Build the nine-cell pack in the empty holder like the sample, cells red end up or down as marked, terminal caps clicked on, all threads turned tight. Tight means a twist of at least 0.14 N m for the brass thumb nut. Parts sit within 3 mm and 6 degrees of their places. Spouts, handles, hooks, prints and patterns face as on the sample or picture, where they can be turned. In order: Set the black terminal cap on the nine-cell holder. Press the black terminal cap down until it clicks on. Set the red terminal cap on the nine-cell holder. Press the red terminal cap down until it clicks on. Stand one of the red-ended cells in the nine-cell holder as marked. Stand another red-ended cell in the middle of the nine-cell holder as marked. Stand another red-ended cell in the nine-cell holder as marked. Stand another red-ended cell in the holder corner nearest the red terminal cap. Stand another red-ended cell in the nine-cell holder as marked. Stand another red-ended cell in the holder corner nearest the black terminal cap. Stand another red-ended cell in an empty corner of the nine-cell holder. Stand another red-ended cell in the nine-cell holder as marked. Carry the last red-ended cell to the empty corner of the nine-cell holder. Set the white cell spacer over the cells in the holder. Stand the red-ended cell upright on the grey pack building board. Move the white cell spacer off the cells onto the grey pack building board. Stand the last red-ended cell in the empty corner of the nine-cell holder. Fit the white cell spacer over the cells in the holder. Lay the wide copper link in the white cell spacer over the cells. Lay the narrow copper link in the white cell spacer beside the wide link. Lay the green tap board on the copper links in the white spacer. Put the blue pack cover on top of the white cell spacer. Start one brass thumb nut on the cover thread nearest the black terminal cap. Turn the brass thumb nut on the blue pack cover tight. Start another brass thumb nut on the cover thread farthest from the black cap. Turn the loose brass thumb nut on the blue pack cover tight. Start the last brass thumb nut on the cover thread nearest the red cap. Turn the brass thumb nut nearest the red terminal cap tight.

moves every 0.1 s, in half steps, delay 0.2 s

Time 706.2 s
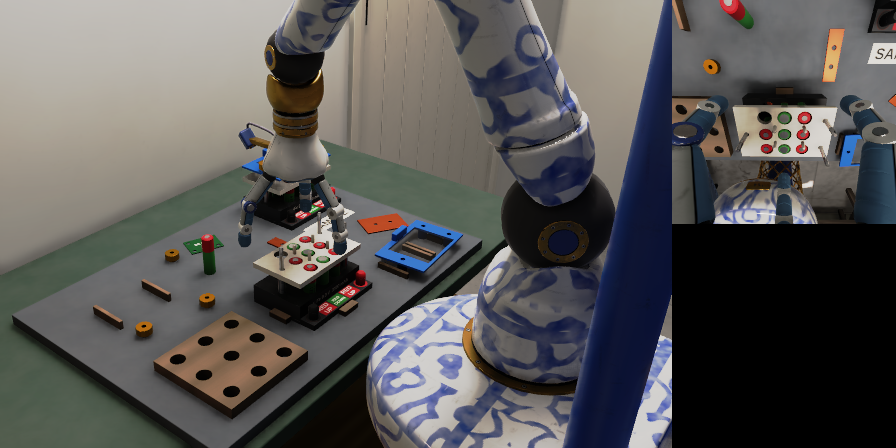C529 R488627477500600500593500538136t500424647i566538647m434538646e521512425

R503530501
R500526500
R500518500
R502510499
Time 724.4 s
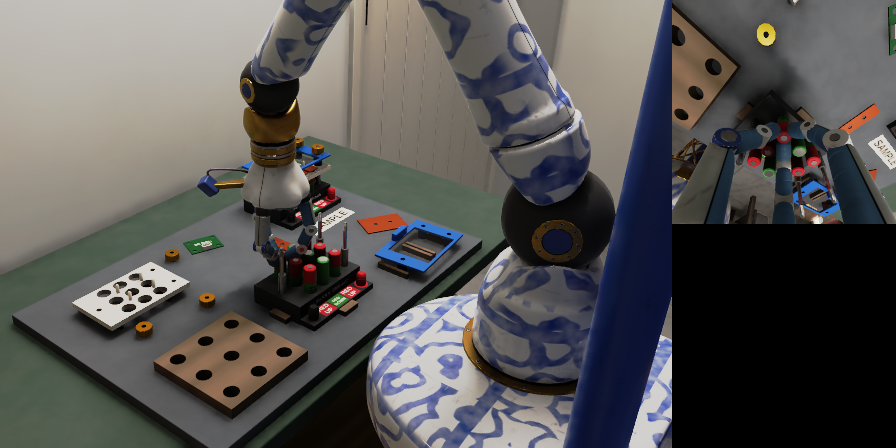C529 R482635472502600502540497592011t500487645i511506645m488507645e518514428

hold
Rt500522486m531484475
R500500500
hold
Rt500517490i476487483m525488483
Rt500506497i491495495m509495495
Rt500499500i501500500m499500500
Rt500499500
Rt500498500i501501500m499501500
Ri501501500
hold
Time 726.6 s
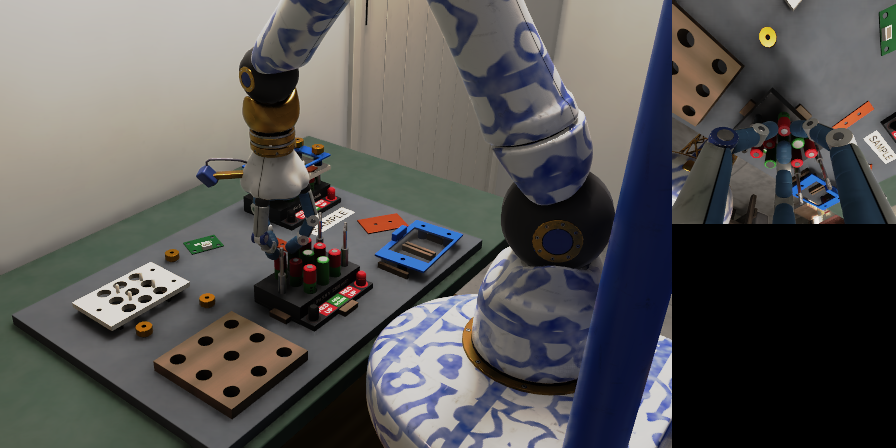C529 R481629472502600502541497591017t500484645i514508646m485508645e521512426

R397512493499540503500i502501501m498501501
R389524491499544503500t500498501
R386526491499546503500
R387526492499546503500
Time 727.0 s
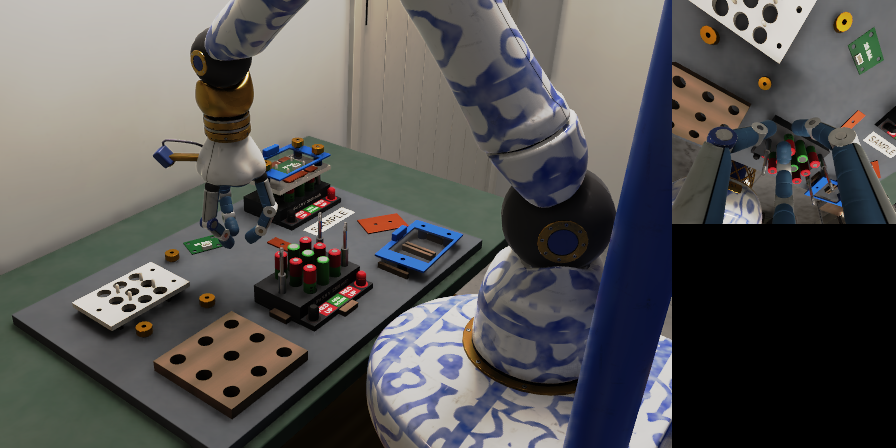C529 R461627471502600501564498577022t500481646i517510646m484509646e507520424

R389526491501544504500
R397528493501542504500
R411528491499536503500
R445526496499522503500
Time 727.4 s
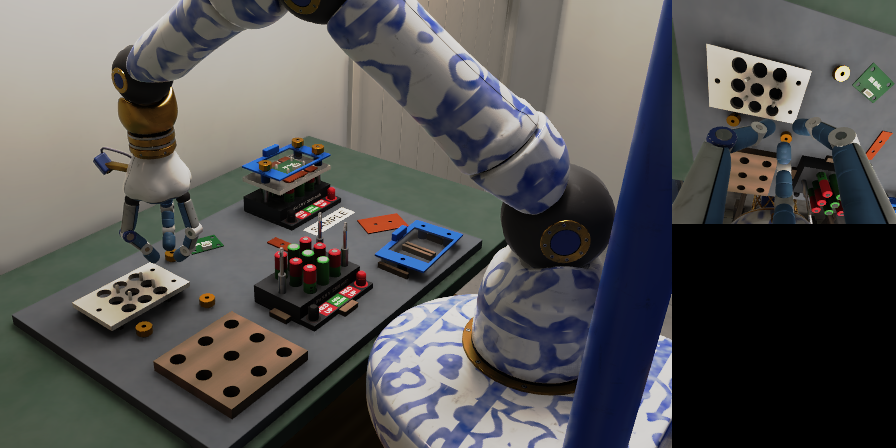C529 R440632469502600500584498555024t500480646i517510647m483510646e495531424

R476524499499510503500
R491518501
R496512501501502502500
R497506499
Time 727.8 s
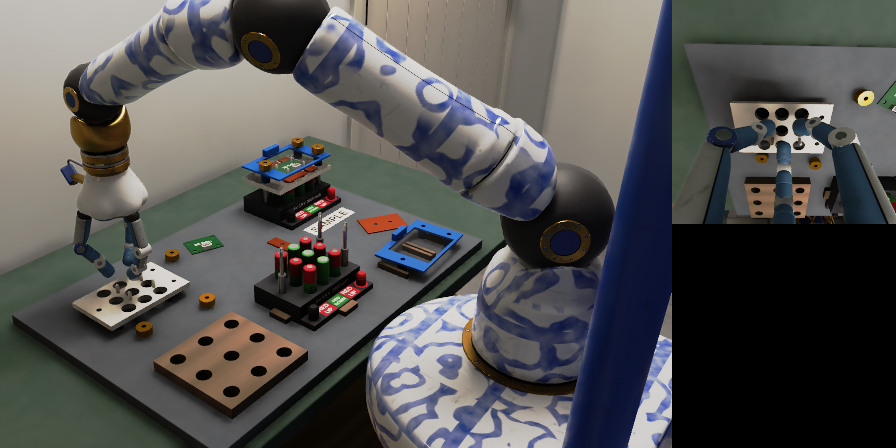C529 R427638468501600500592499538024t500480646i517510647m483510646e487542425

R500504500
hold
hold
hold
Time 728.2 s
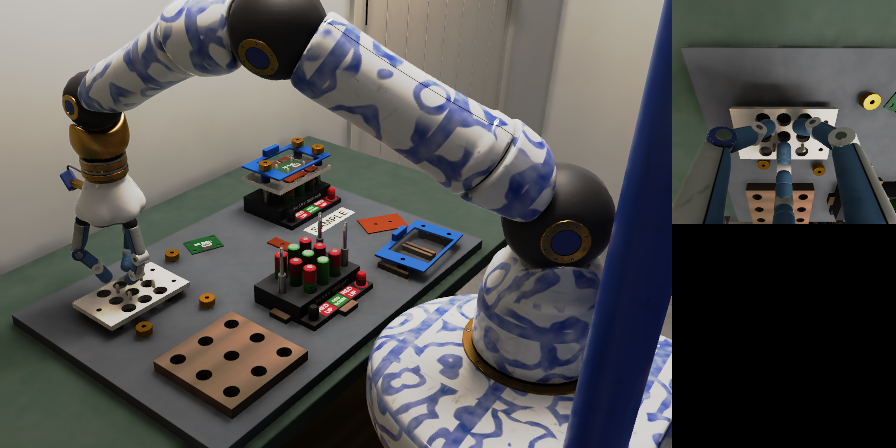C529 R426640468500600500593500538024t500480646i517510647m483510646e486544425

Rt500497501i503502501m497502501
Rt500482505i515509504m484509505
Rt500461506i535520505m465520506
Rt500449501i546527500m453527500
Rt500454495i541524495m459524495
Rt500473494i525515494
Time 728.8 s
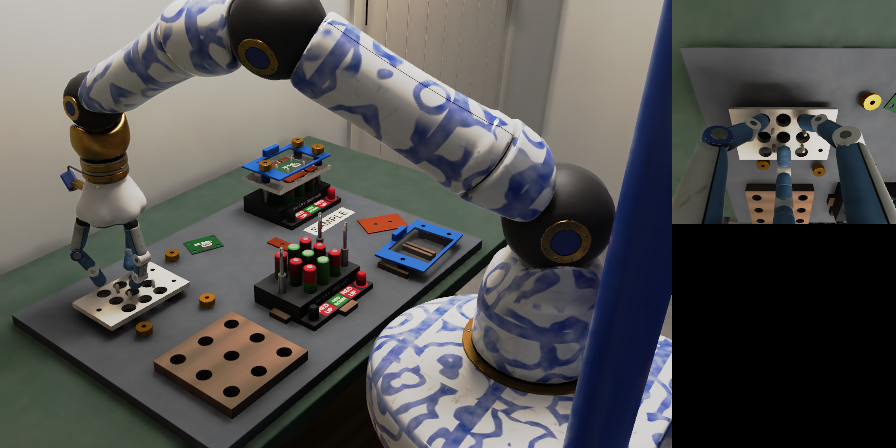C529 R426640468500600500593500538055t500463651i530517651m470517651e486544425

Rt500488496
hold
hold
hold
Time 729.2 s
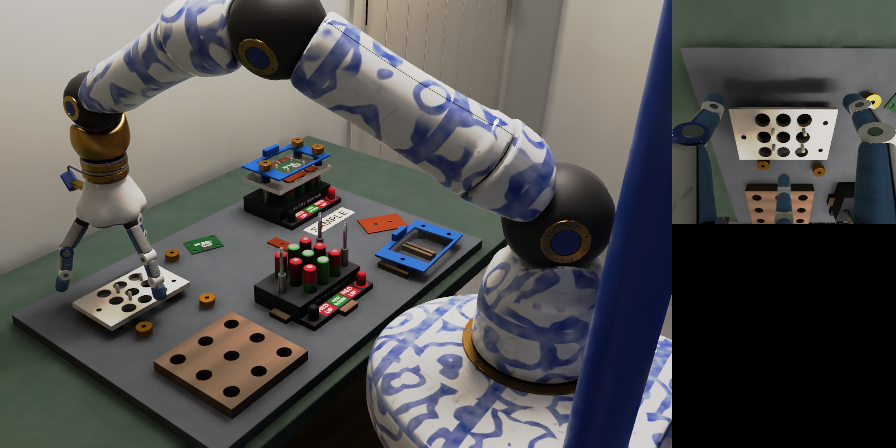C529 R426640468500600500593500538142t500419647i570540647m430540647e486544425

R499514498t500506500i498498500m503498500
R499530498i496497500m505497500
R500532500
R502524499t500502501i497498502m504498502
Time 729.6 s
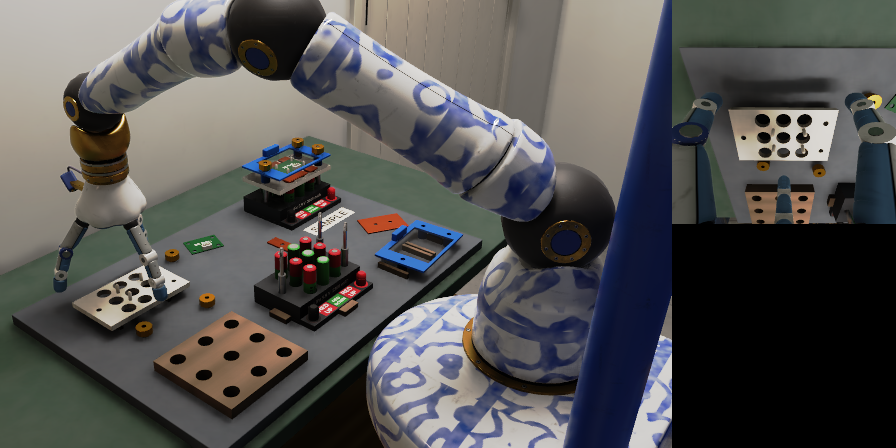C529 R426642467500600500593500538142t500421647i569540647m431540647e485545425

R502512499t500511503i486492504m514492504
R500504500t500501501i497498501m504498501
Rt500507502i488493502m512493502
Rt500512501i482490501m518490501
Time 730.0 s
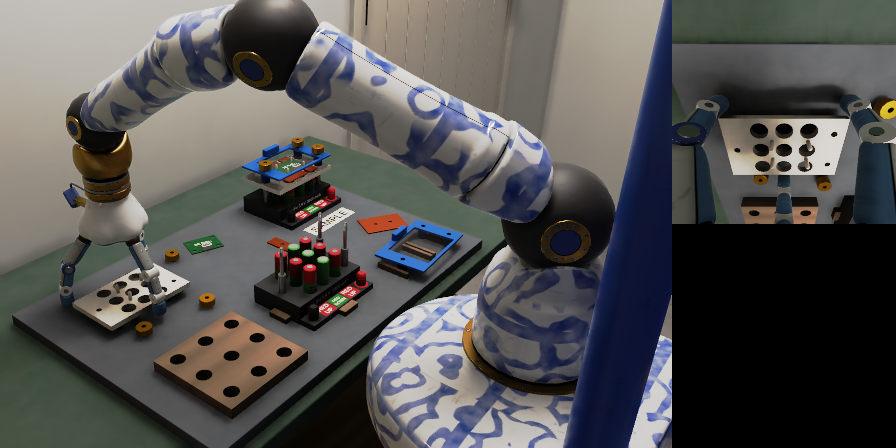C529 R426647467500600500593500538132t500426648i565537648m436537648e485546425

Rt500497498i505503497m496502498
Rt500499497i509506497m492505497
Rt500497498i504504498m499501499
Rt500508501i491496501m510495501
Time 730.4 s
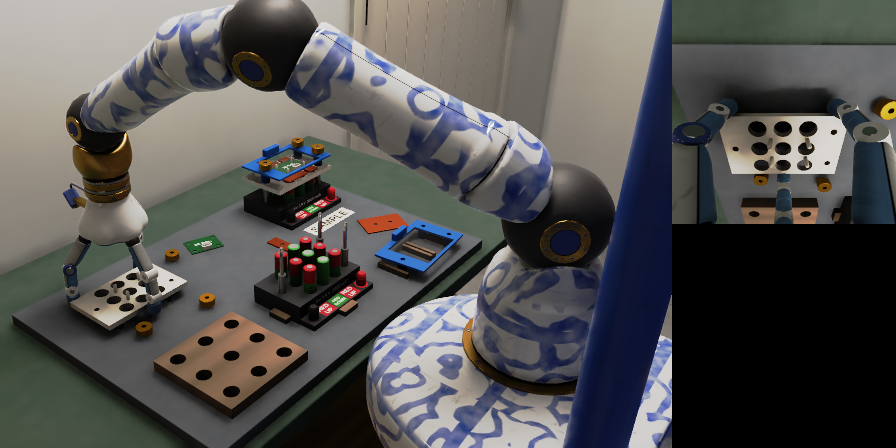C529 R426647467500600500593500538115t500433649i556530650m443532649e485547425

R500498500500502500500t500514501i480489501m520489501
Rt500506500i500501499m500500499
Rt500497499i500501499m495503499
Ri499501499
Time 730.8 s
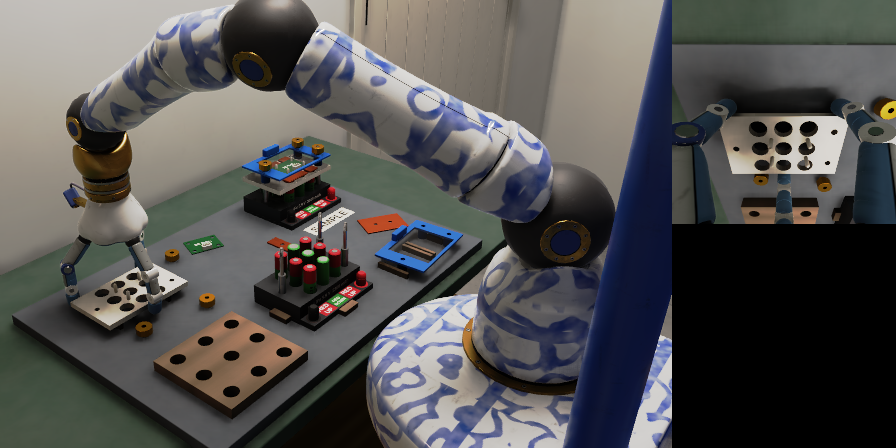C529 R426647467500600500593500537115t500434648i557532648m443533648e485547425

hold
Ri498499499
Ri497499499m499500499
Ri497498500
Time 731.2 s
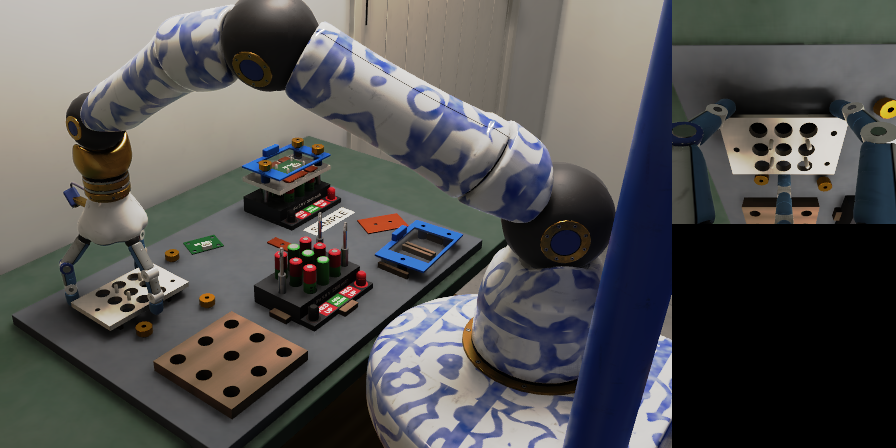C529 R426646467500600500593500537119t500432647i556532647m439536647e485547425

Ri496498500
Ri496497500
Ri496498500
Ri496498500
Ri495498500
